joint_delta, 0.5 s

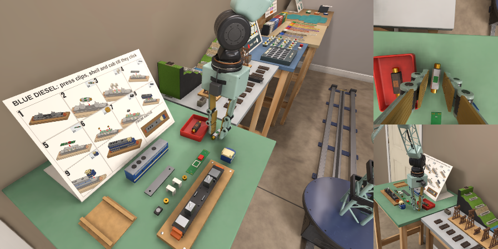R joints 57 54 96 0 30 -51, 482 -690 32, 0 1 -100, 10 100 1, 32. Torso joints 248. Camera 1024 -483 505, -66 -42 -62, -54 84 1

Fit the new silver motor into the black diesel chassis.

R500502500500496500500
